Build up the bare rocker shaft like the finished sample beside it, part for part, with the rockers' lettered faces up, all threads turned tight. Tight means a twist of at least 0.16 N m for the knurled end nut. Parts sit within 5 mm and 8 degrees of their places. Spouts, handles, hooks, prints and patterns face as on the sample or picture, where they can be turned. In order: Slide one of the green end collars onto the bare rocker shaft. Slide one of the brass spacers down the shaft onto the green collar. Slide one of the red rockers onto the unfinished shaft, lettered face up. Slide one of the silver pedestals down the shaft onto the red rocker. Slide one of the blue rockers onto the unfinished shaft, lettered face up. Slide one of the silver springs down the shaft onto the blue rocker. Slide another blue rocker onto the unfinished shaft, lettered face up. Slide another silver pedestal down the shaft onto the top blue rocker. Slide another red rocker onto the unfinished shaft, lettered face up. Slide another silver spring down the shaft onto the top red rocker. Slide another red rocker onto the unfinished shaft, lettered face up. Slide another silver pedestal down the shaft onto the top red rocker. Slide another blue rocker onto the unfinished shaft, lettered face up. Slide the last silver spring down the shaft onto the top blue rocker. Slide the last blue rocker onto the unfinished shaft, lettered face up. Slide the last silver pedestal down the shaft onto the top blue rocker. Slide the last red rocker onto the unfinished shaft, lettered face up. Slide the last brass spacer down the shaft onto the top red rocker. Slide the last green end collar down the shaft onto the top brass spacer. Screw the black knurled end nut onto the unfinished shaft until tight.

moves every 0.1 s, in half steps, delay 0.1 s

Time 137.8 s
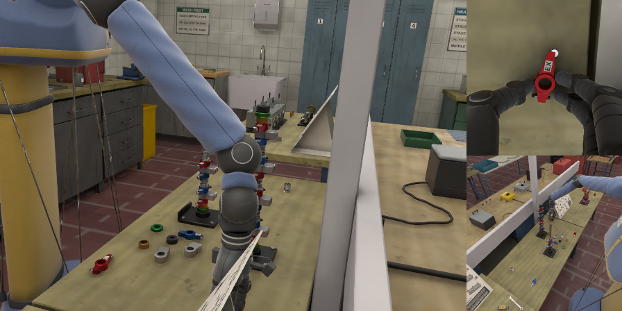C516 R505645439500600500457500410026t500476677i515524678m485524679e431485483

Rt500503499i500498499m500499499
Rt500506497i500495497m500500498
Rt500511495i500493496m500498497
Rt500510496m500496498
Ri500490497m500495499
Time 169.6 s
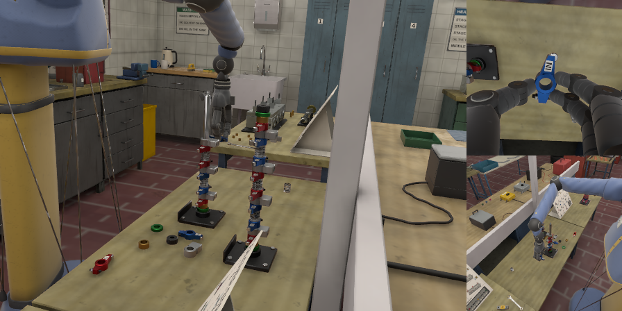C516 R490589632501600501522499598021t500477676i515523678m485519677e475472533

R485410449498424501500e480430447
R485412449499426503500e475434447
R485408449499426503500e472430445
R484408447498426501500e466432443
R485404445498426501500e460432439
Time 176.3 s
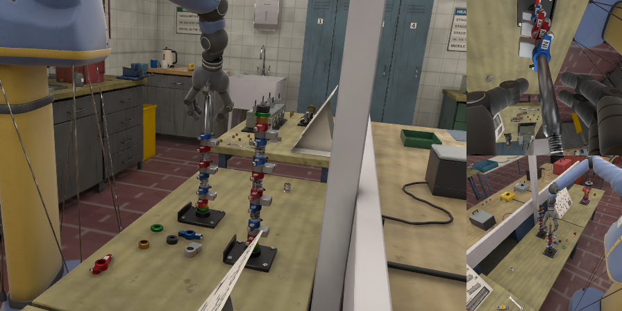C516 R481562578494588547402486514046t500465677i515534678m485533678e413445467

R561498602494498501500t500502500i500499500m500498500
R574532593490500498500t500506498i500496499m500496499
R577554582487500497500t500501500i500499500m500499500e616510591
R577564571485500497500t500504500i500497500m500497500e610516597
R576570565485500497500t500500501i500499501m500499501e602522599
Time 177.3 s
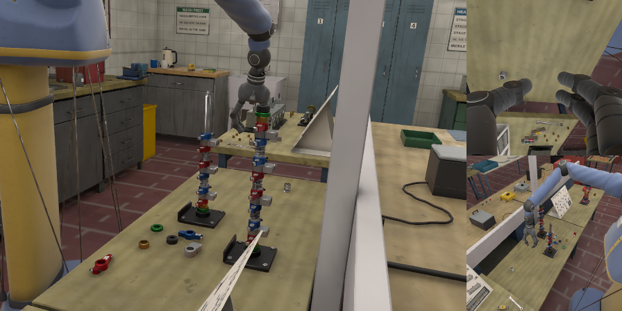C516 R516579618495596528402491516036t500470676i515529678m485529678e468449516

R576584556479500495500
R573584555481502494500e554546636
R574584557482502496500
R574584557484500495500
R572586558484500495500
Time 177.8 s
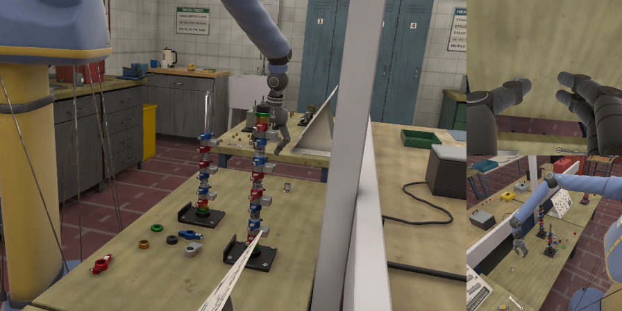C516 R539604634497599510402496517037t500470676i515529678m485529678e484461552

R572584558486500494500
R568582559491500496500
R561578554494500496500
R546562542
R531546529
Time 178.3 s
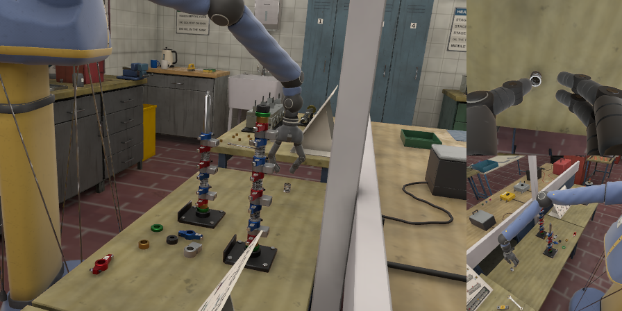C516 R558626649498600501401498517037t500470676i515529678m485529678e487480591

R516524510
R504506503500500496500
R498498496
hold
hold
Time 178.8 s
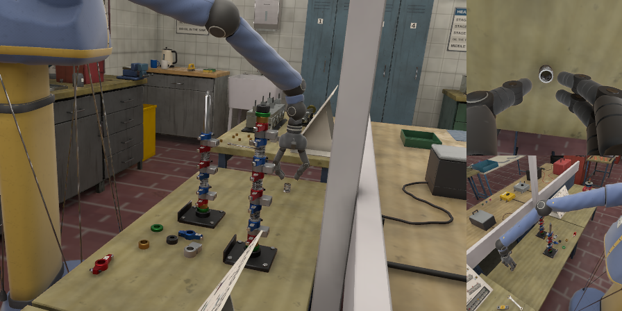C516 R562632653500600500401500517037t500470676i515529678m485529678e485487601

hold
R494518501
R491536500
R491542500
R498532501
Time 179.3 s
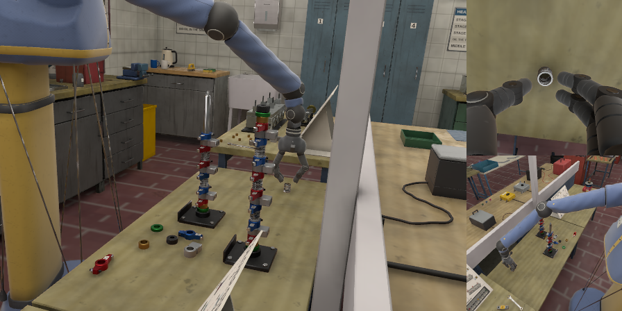C516 R561637653500600500401500517037t500470676i515529678m485529678e483490603

R497524499
R498514501
hold
hold
hold
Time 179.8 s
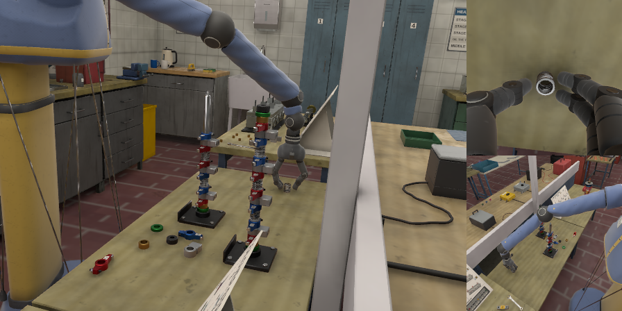C516 R561643653500600500401500517037t500470676i515529678m485529678e481496607

Rt500503500i500496500m500496500
Rt500511500i500489500m500488500
Rt500511500i500489500m500488500
Rt500511500i500489500m500488500
Rt500500499i500499499m500501499
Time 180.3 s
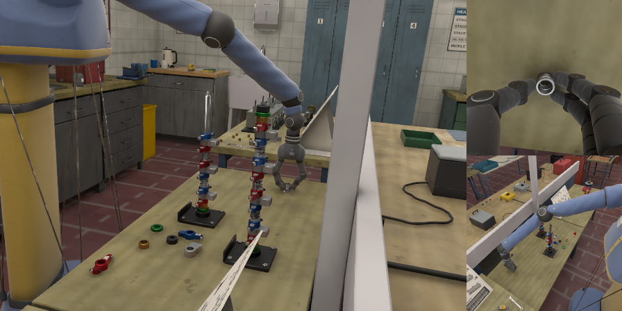C516 R561643653500600500401500517021t500477677i515522678m485521678e481496607

R496498500t500502498i500497498m500501499
Rt500503498
Rt500506498i500494498m500498499
hold
hold
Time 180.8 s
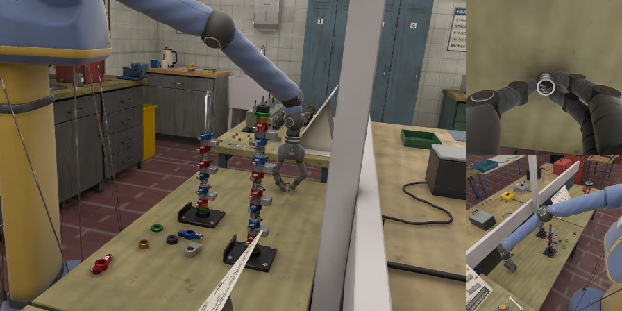C516 R561643653500600500401500517019t500478676i515522678m485518677e481496607

hold
Rm500499500
R496496500
hold
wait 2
R496488500
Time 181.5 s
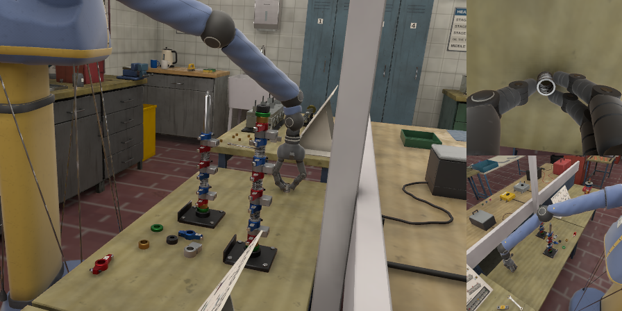C516 R561643653500600500401500517018t500479676i515522678m485517677e481495606

R495478498
R490462494
R481448485
R467430470
R451420457
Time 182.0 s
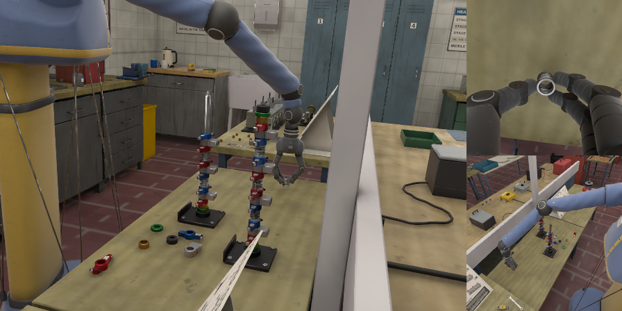C516 R559636651501600500401501517018t500479676i515522678m485517677e484489598

R441410445
R432404438
R429402435
R427404436
R426404434e484432398
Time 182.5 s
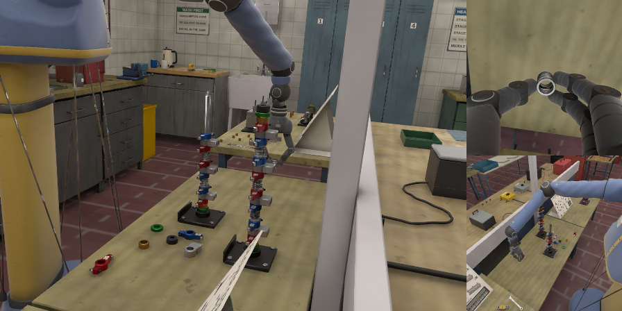C516 R543611635502600500401502517018t500479676i515522678m485517677e486469564

R428402433e476428400
R429400435e473432406
R432400436e467436409
R430402437
R432400438
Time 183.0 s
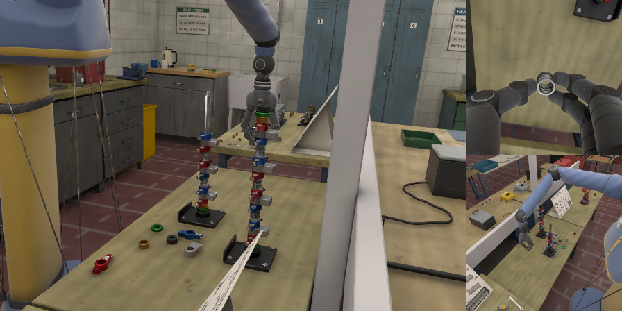C516 R526588619502600500401502517018t500479676i515522678m485517677e479449536

R430400437e453438421
R430402437e448440419
R430400437e442440422
R431400439
R428402438
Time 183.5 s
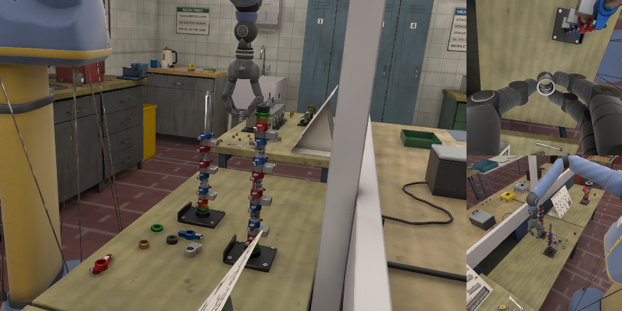C516 R506560601502600500401502517018t500479676i515522678m485517677e464432513

R429400435
R430406437e424456426
R432412441e426460434
R444432452e436448454
R454452463e448452468
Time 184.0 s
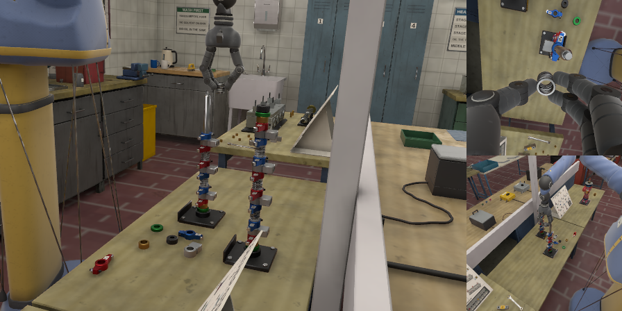C516 R488536584501600501401501517018t500479676i515522678m485517677e445420493

R474474480e469472482
R490488494e487492491
R498498501
hold
hold
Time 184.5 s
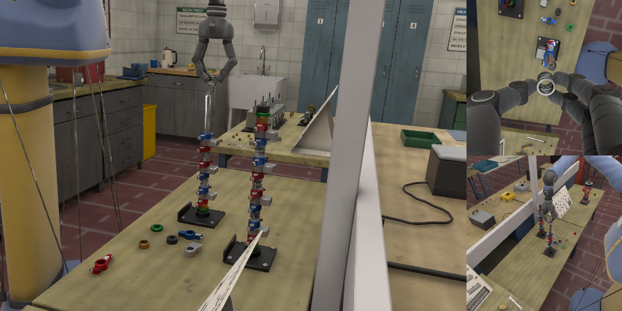C516 R484531580500600500401500517018t500479676i515522678m485517677e438413489

hold
hold
hold
hold
R488498495
R481500485
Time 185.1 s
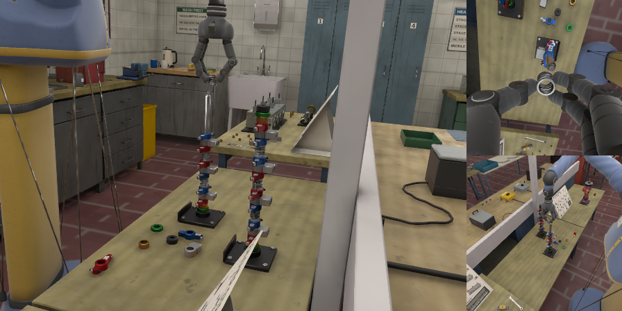C516 R484531580500600500401500517018t500479676i515522678m485517677e438413489

R481502485
R487504491
R492510497
R496514502
R497518504
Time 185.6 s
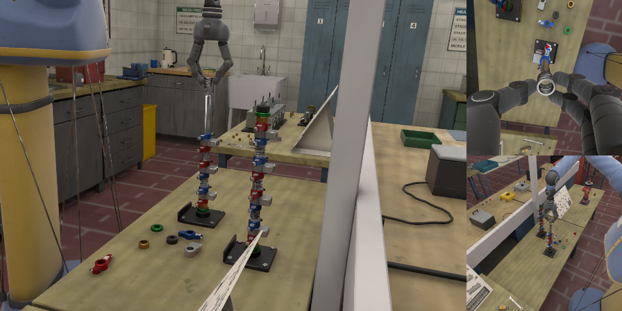C516 R481533576500600500401500517018t500479676i515522678m485517677e435415486

R497522504
R496524502
R496528502
R496546502e509526500
R498562501502500499500e508534498
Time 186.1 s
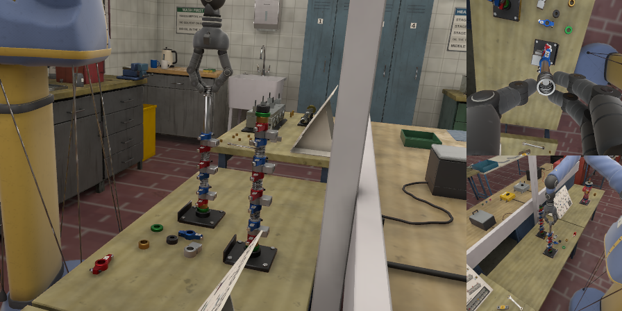C516 R481539577500600500401500517018t500479676i515522678m485517677e436419486

R498558501512500501500
R499538498524500503500
R497528495533500503500t500504499i500493498
R497526495538500503500
R500528496540500504500
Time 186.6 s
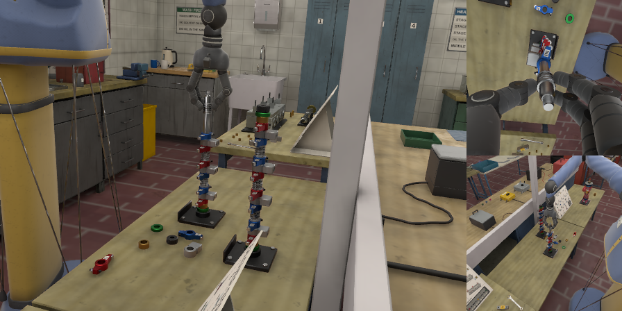C516 R481554576497599514401495516018t500479676i515522678m485517677e430429478

R500530496540500504500
R499530498535500502500
R499530498528502502500e456530475
R498532501516502501500e478524489
R497532504e496518497
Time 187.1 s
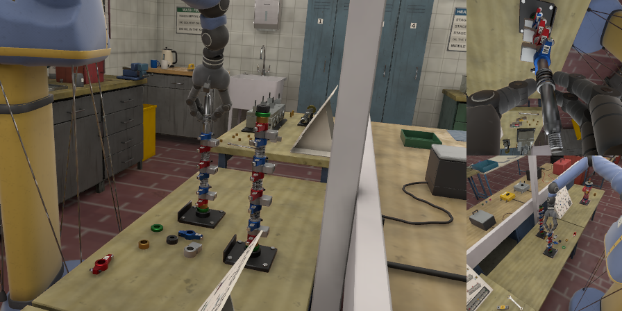C516 R481562575494590544402486514019t500478676i515522678m485517677e414441468

R497522504t500502500i500495499
R499512503i500496499m500499500
Rt500501500i500499500m500499500
Rt500500499i500501500m500501500
Rt500498500i500502500m500502500
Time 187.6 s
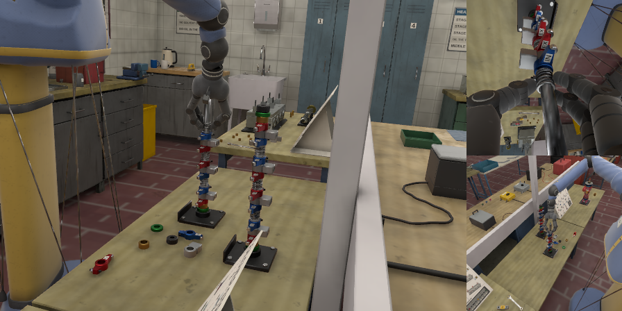C516 R481567575494588546402486514019t500478677i515522678m485517677e414444468

Rt500497500i500503500m500504500
Rt500496500i500504500m500505500
Rt500490500i500510500m500513501
Rt500491500i500508500m500512501
hold
